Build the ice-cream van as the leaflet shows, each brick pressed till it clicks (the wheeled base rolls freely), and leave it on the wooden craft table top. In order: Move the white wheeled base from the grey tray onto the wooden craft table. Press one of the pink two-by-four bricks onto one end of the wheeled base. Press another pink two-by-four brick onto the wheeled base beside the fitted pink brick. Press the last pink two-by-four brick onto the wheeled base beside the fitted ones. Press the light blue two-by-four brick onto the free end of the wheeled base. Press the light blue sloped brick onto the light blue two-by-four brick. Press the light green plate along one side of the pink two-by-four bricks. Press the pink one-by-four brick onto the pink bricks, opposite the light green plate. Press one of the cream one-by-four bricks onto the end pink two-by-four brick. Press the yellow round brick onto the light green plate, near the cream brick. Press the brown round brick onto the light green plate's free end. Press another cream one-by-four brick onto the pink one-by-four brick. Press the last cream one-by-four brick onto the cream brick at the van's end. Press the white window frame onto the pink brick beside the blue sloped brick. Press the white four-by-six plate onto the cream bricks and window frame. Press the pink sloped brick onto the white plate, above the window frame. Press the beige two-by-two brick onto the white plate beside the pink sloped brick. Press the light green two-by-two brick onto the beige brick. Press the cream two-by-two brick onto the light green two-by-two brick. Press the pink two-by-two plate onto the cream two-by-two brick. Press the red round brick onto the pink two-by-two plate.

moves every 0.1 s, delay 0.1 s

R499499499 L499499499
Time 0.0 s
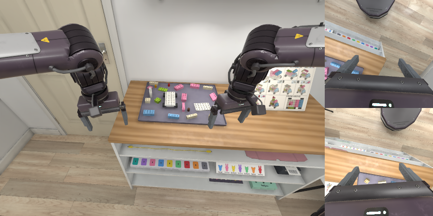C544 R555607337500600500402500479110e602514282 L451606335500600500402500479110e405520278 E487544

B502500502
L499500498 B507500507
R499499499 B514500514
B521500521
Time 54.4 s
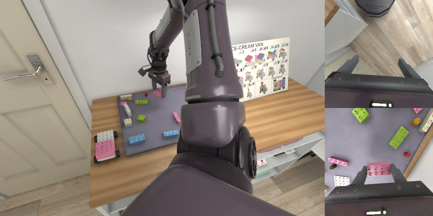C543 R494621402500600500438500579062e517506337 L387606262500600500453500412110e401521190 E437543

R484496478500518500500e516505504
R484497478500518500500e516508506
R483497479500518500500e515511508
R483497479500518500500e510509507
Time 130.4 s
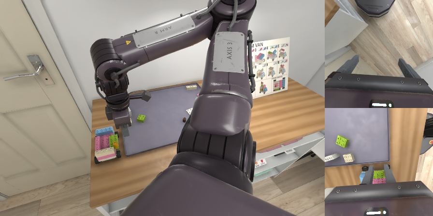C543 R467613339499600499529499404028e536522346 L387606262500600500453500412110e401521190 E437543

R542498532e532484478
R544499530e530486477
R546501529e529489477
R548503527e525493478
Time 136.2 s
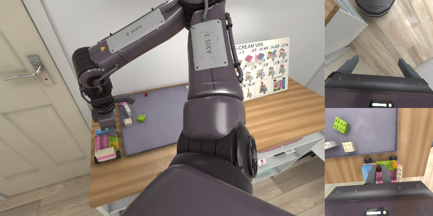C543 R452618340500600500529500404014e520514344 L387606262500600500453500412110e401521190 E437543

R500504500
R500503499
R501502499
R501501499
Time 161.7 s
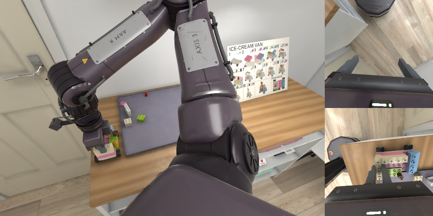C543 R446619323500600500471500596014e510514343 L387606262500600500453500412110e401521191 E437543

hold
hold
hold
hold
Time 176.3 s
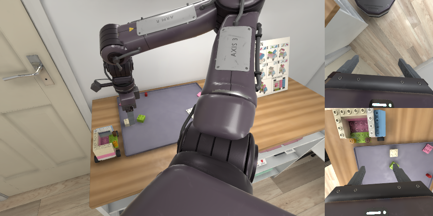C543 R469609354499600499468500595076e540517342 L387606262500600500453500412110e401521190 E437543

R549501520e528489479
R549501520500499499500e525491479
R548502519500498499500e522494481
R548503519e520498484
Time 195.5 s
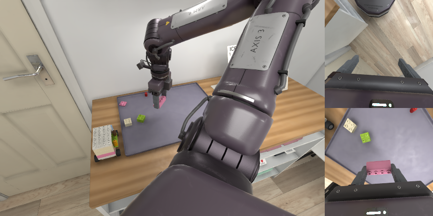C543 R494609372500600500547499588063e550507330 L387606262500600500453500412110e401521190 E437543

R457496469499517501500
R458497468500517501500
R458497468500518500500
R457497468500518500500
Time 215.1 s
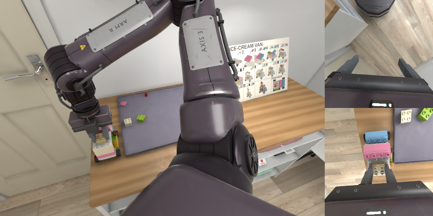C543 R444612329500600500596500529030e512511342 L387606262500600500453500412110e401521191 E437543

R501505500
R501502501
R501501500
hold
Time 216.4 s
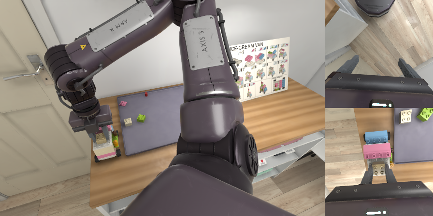C543 R445612329500600500596500529030e513511342 L387606262500600500453500412110e401521191 E437543

hold
R501496499
R501487500500501500500
R505479506500504500500
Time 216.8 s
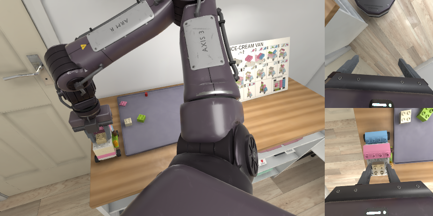C543 R445610329500600500596500528041e514510341 L387606262500600500453500412110e402521190 E437543

R514479520500508500500
R523484533500511500503
R528493541500513500500e529513508
R529501544500513500500e525510505
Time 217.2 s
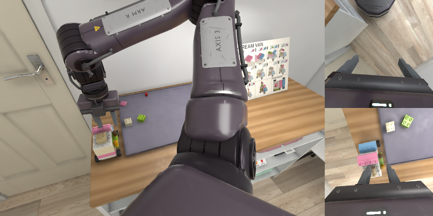C543 R454604342500600499599500513044e527513343 L387606262500600500453500412110e401521190 E437543

R529508545500513500500e520506502
R528513543501513500500
R528519541501513499500
R526525538501513499500
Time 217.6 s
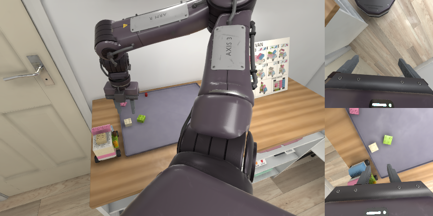C543 R465609359499600499600501495044e535517344 L387606262500600500453500412110e401521190 E437543

R522531532501513500500
R517533524501512500500
R510529513501510500500
R504520504501508500500
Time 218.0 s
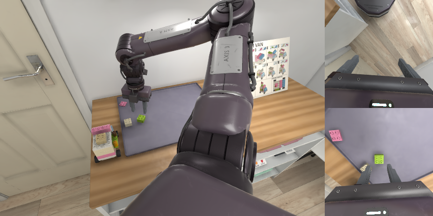C543 R473623372500600499597500476044e539525347 L387606262500600500453500412110e401521190 E437543

R502509500
hold
R500499498500501500500
hold
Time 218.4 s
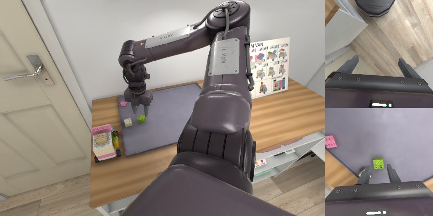C543 R474627373500600500596500471044e538528348 L387606262500600500453500412110e401521190 E437543

R501499499
R501500499
R500504499
R499509500
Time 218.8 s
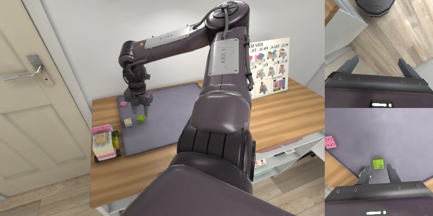C543 R474627373500600499596500471044e538528348 L387606262500600500453500412110e401521190 E437543

R500515500
R501516499
R501512499
R501506499
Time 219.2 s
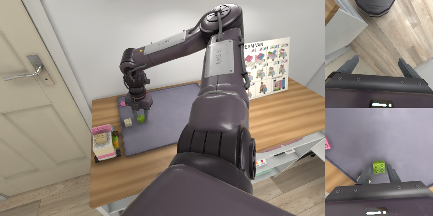C543 R474634373500600499596500471044e536530350 L387606262500600500453500412110e401521190 E437543

R501502498
R501500498
hold
R501499499501500500460
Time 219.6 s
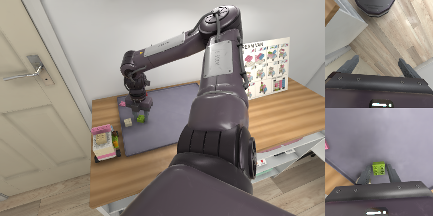C543 R473635373500600499596500471044e536531350 L387606262500600500453500412110e401521190 E437543

R501499499501500500460
R501499499500500500460
hold
R500498499500500500461
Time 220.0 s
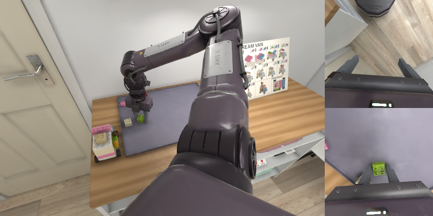C543 R474636373500600500596500471032e536531350 L387606262500600500453500412110e401521190 E437543

hold
R501496499
R501488498
R501479497500501500500
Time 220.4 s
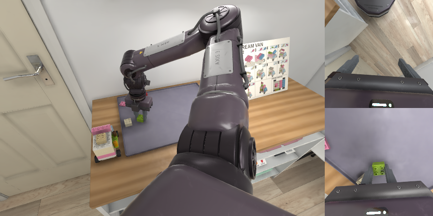C543 R473634373500600500596500471030e536530350 L387606262500600500453500412110e401521190 E437543

R499469495500506500500
R496463491500512500500
R491462484500515500500
R487466478500516500500e490477491
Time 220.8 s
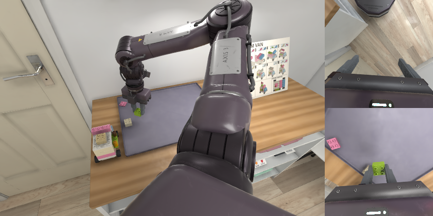C543 R472621371499600500591501459030e538527348 L387606262500600500453500412110e401521190 E437543

R483471472500517499500e486476491
R481475468500517500500e485484494
R480480467499517500500
R479483466499518500500
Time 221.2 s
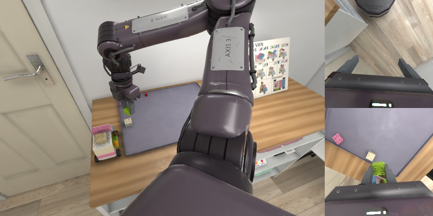C543 R464608359500600501577500437030e535518345 L387606262500600500453500412110e401521190 E437543

R477486465500518500500
R477489464500517500500
R477492463499517501500
R477494463499517501500
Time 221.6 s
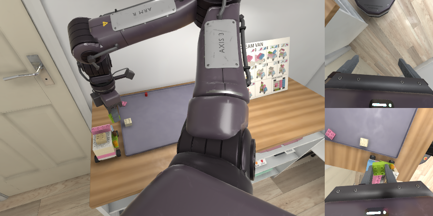C543 R453603344501600500558500418030e527513343 L387606262500600500453500412110e401521190 E437543

R478497465500517500500e473497498
R481501469500517500500e474500499
R486504478500514501500e480501500
R492505487500510501500
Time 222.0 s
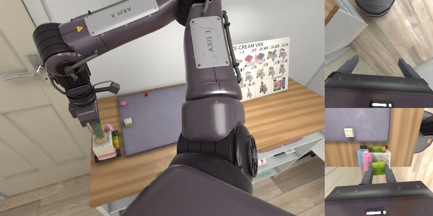C543 R444602330500600500535500406030e516511342 L387606262500600500453500412110e402521191 E437543

R498503494499505500500
R500500498
hold
hold
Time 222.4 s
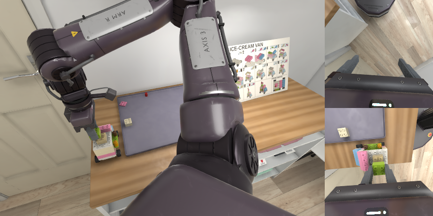C543 R442604328500600500529499404030e513512342 L387606262500600500453500412110e401521190 E437543

R506501501
R510502503
R508502503
R503502501
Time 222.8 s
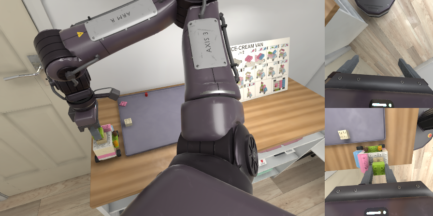C543 R445605329500600499529499404030e515512343 L387606262500600500453500412110e401521190 E437543

R501502499
R500502498
R500502498
R501502499
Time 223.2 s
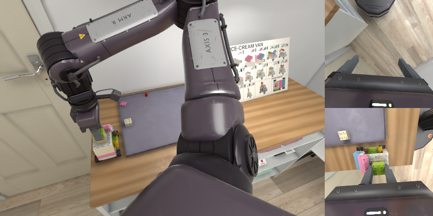C543 R445606329500600500529500404030e515513343 L387606262500600500453500412110e401521190 E437543

R501502499
R501502499
R501505499
R501508499
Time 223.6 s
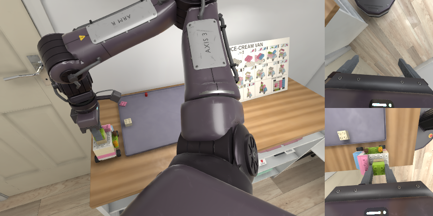C543 R445607329500600500529500404030e515513343 L387606262500600500453500412110e401521191 E437543

R502510499
R502512499
R502513500
hold
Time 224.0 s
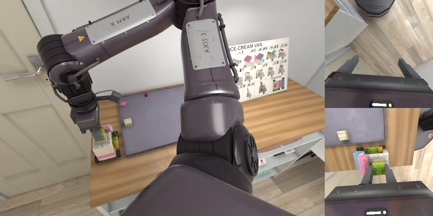C543 R444607329500600500529500404030e514513344 L387606263500600500453500412110e401521191 E437543

R501509500
R501506500
R501505500
hold
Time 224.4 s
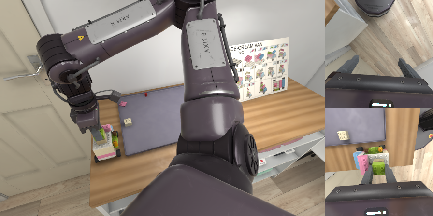C543 R444607329500600500529500404030e514513343 L387606262500600500453500412110e401521191 E437543

hold
hold
hold
hold
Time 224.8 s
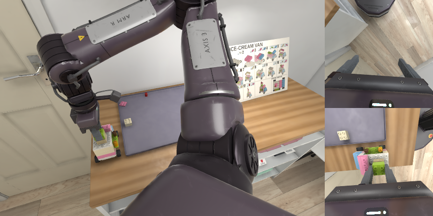C543 R444607329500600500529500404030e514513343 L387606262500600500453500412110e401521191 E437543

R501502499
R501499499
R500497499
R501496499
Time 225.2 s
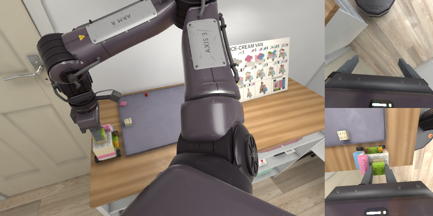C543 R445606329500600500529500404030e515513343 L387606262500600500453500412110e401521190 E437543

R501496499
hold
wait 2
R501500498
R502501498
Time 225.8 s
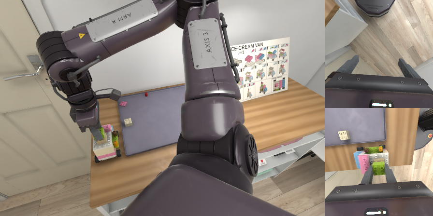C543 R445606329500600500529500404030e515513343 L387606262500600500453500412110e401521190 E437543

R502502498
R501502499
R500502499
R500503499
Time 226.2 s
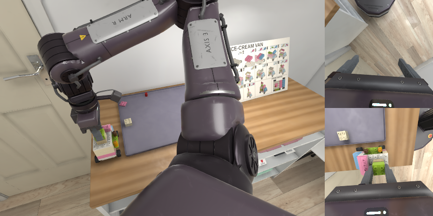C543 R445606329500600500529499404030e515513343 L387606262500600500453500412110e401521190 E437543

R501504499
R501507499
R501509499
R502509499
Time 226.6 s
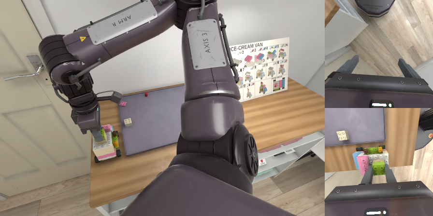C543 R445608329500600500529500404030e514513344 L387606262500600500453500412110e401521191 E437543

R502509499500500500500
R501508499
R501505500
R501502500
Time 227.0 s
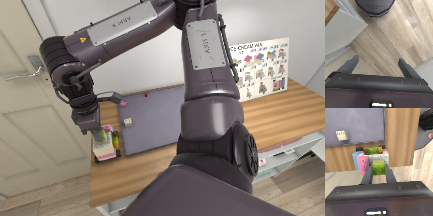C543 R445608329500600500529500404030e514514344 L387606262500600500453500412110e401521191 E437543

R501501500
R501501499
hold
hold
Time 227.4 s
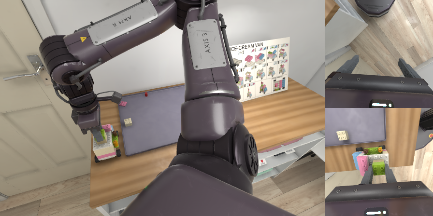C543 R445608329500600500529500404030e515513343 L387606262500600500453500412110e401521191 E437543

hold
hold
R501501499500500500511
hold
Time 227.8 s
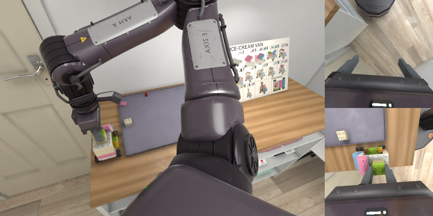C543 R445608329500600500529500404030e515513343 L387606262500600500453500412110e401521190 E437543

hold
hold
hold
hold
